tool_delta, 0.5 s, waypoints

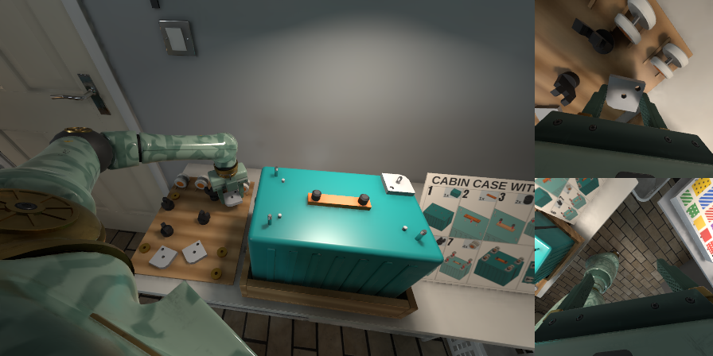R 515 124 -56, 0 100 0, 79 0 -62, 110. L -120 561 470, 0 100 0, 92 0 40, 55. Base. Head 38 45. Camera 624, 0 71 71, 100 0 0

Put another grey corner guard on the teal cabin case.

R500500500500500500500 L488508382500500569490 B500500500
